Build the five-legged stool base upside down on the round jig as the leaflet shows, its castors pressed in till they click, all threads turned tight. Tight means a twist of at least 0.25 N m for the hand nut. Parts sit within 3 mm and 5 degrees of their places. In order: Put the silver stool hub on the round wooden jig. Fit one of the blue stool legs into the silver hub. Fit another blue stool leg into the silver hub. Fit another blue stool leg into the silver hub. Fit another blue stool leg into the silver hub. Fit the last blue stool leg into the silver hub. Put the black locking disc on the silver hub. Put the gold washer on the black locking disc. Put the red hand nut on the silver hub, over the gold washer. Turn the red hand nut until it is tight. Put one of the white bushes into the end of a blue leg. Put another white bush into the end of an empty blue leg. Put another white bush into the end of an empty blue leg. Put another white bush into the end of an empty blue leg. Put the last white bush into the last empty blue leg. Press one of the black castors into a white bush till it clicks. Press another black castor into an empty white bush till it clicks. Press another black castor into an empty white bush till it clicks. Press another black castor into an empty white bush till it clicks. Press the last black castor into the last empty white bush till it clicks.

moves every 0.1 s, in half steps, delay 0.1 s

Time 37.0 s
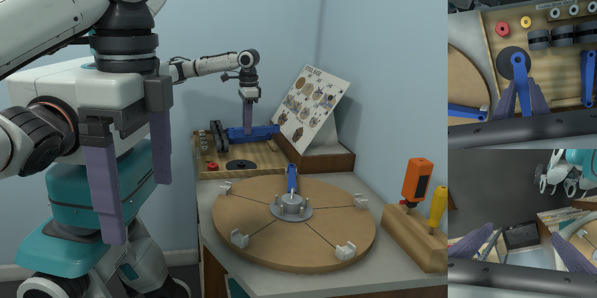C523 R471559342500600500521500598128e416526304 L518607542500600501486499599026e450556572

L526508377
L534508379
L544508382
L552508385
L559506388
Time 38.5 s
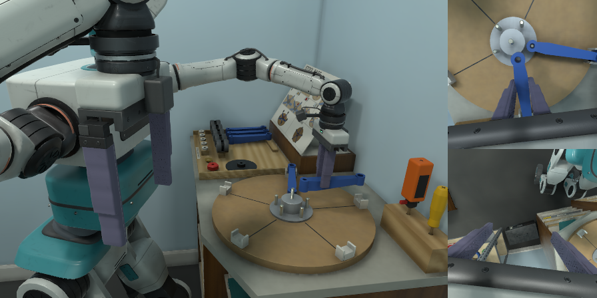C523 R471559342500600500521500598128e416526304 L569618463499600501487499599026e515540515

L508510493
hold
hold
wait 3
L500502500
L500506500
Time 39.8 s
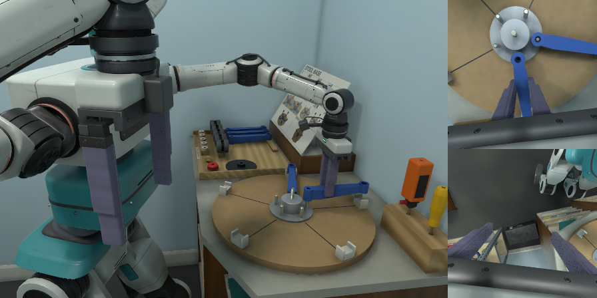C523 R471559342500600500521500598128e416526304 L570623462500600500487500599026e516544512

L500510500
L500510500
L500510500
L500510500
L500512500
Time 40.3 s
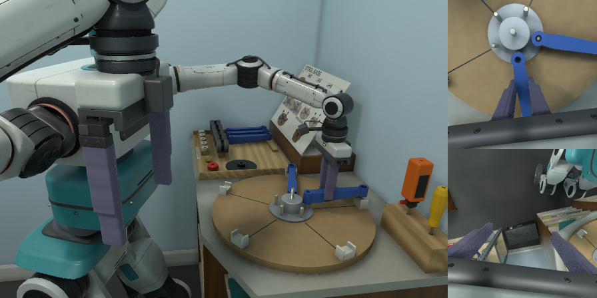C523 R471559342500600500521500598128e416526304 L571626462500600500487500599026e516545512

L500510500
L500510500
L500510500
L500510500e503500495
L500508500e503500495
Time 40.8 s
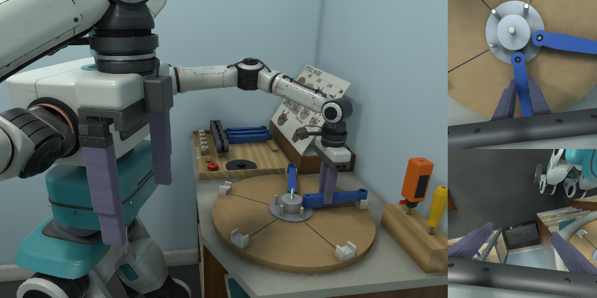C523 R471559342500600500521500598128e416526304 L571629462500600499487501599026e516547512

L500504500500500500500e498496499
Le501500498
hold
hold
hold
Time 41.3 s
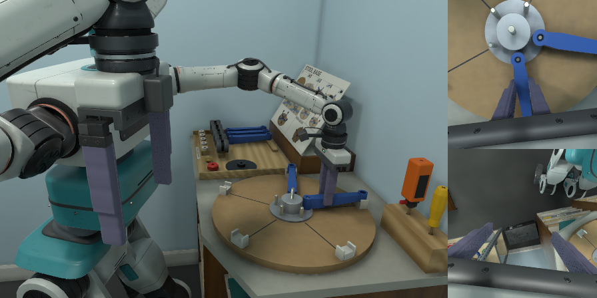C523 R471559342500600500521500598128e416526304 L571630462500600500487500599026e516547511

L500502500500500500510
hold
hold
hold
hold
hold
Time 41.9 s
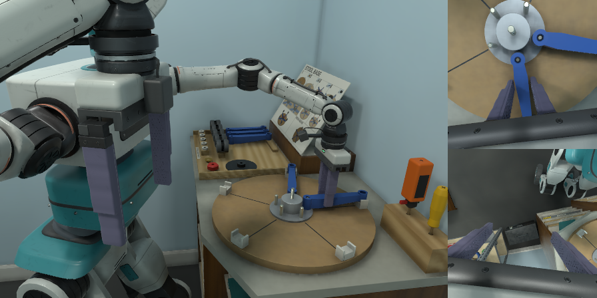C523 R471559342500600500521500598128e416526304 L571630462500600500487500599036e516547511

L500482500
L500452500
L494432515
L482426545
L471440575e470462577
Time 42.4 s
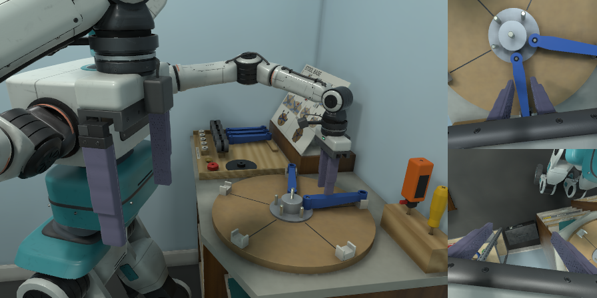C523 R471559342500600500522500598128e416526304 L569619464500600500487500599036e515543514

L463466598
L458490610
L456502613
L456506613
L456508613e437508579
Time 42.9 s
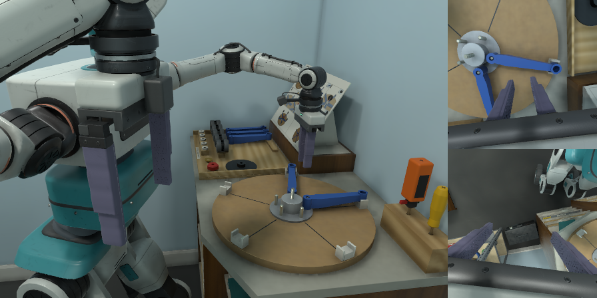C523 R471559342500600500521500598128e416526304 L559613493501600499487501599036e503538539

L457508611e435506569
L458508610
L457508611
L457508611
L457508611
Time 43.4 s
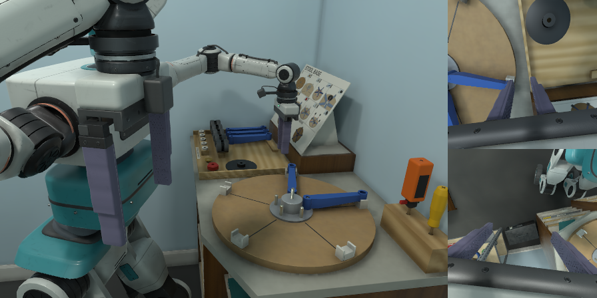C523 R471559342500600500521500598128e416526304 L547615524500600499487501599036e483543559

L457508611
L457508611
L457508611502498501500
L457508611
L457508611
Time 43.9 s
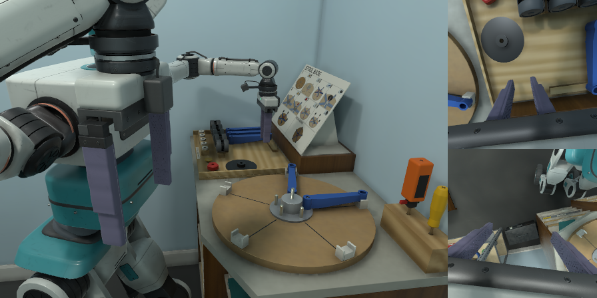C523 R471559342500600500521500598128e416526304 L535617555500600499487501599036e463550570

L457508611
L457508611e460518505
L458512610e466520504
L459518608
L466524593
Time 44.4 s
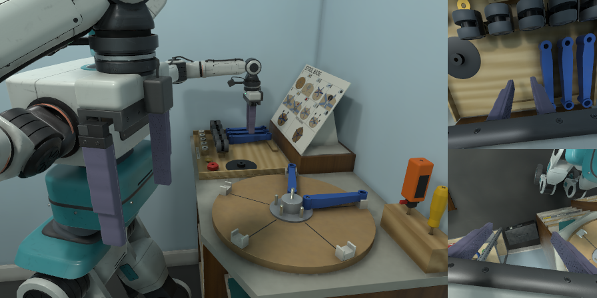C523 R471559342500600500521500598128e416526304 L523620586500600499486501599036e450555572

L475528569
L486524540
L496512516
hold
hold
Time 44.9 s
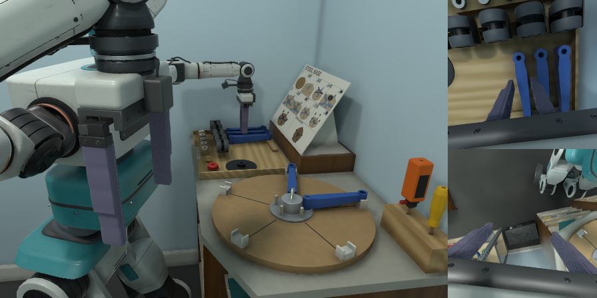C523 R471559342500600500521500598128e416526304 L518625599500600499486501599036e448556572

L501512498
L503524499503500499500
L503530499
L503532499
L500528500
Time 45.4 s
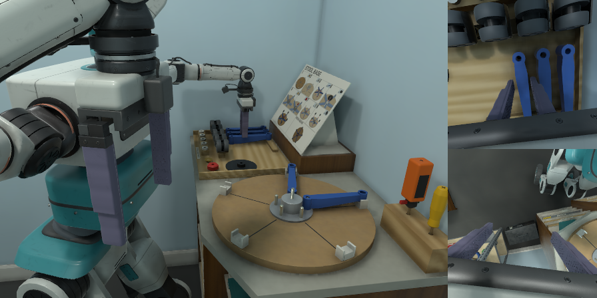C523 R471559342500600500521500598128e416526304 L518631599500600501486499599036e448556572

L500520500
L500510500
hold
hold
L499500502500500500465
hold
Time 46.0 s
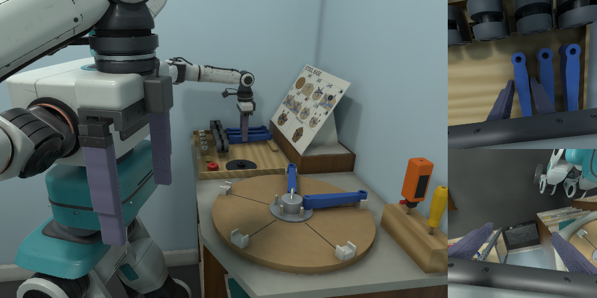C523 R471559342500600500521500598128e416526304 L518634599500600501486499599036e449555572

L500500500
hold
hold
hold
L500494500
L500466500
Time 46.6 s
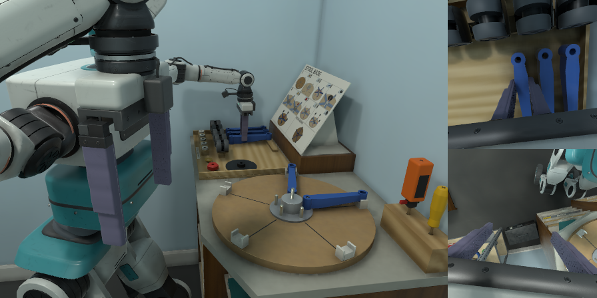C523 R471559342500600500521500598128e416526304 L518635599500600501487499599026e449555572

L501434494
L504418461500506500500e488508500
L506420425500512500500e486508501
L508442397500516500500e493504501
L509466379499520502500e500500500
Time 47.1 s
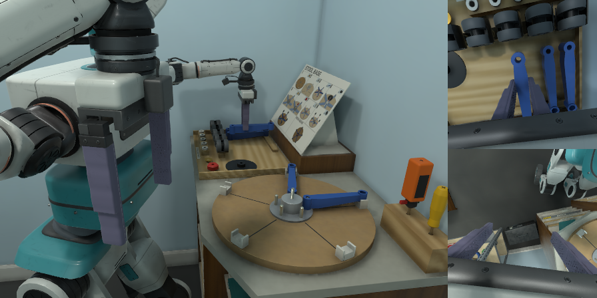C523 R471559342500600500521500598128e416526304 L519618591501600501491499600026e446556572

L511482371497524501500e514498499
L514490370496526502500
L518490367497528501500
L518492367497530501500
L520492368497532501500
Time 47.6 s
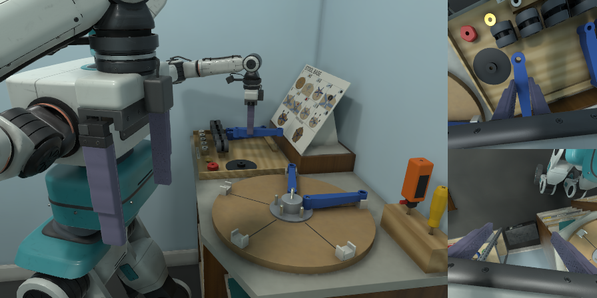C523 R471559342500600500521500598128e416526304 L523612556501600502513498599026e450555572

L521492369497532501500
L524492369497532501500
L526492370497534501500
L527492371497534501500e591458457
L531492373498534499500
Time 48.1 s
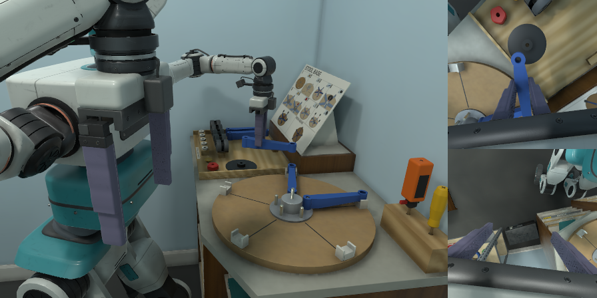C523 R471559342500600500521500598128e416526304 L530610517500600501546500589026e476544564

L534488375498532499500
L533492374497532501500
L534492375498532499500
L539490375498532499500
L541490376498530499500e571476400
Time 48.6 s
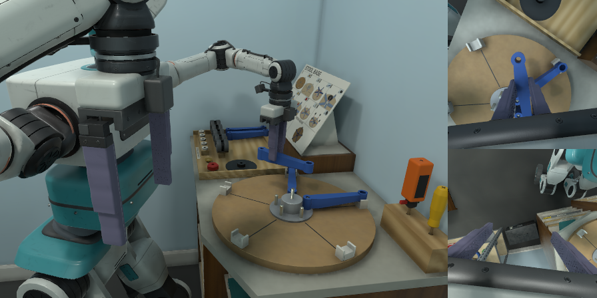C523 R471559342500600500521500598128e416526304 L538607486500600501569500572026e496537548

L542492377498528499500
L544496378498526499500
L546504379498524499500
L546524386498520496500
L541544399499516497500e525526395
